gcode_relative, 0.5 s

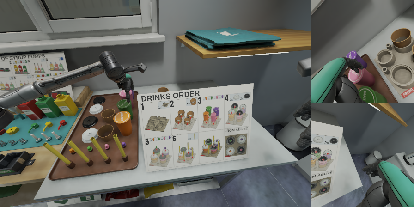R 426 -284 235, 0 0 -100, 89 -46 0, 96, tips 15 -12 123, 21 106 124, 4 106 125, -13 107 122, -28 104 102. L 567 287 159, 2 1 -100, -95 -32 -2, 88, tips 15 5 124, 24 -99 125, 6 -98 125, -10 -40 66, -21 -39 59. Base. Camera 152 24 482, 73 23 -64, 27 -96 -4

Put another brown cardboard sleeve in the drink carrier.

T2 G91 G1 X-34.6 Y71.1 Z-7.2 A-0.9 B0.3 C20.0 S88.2
